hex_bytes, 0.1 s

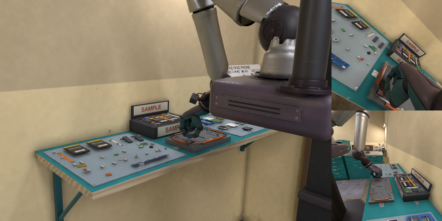R 95 323 1023, 0 100 0, -69 0 72, 0, tips 17 42 106, 19 50 107, 7 45 63, -10 43 56, -22 42 51. Base. Camera 355, 1 21 98, 100 -3 0

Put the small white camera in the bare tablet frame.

800800800800800800FFF7F07B48497E6837845800800800800800800800800800800800800
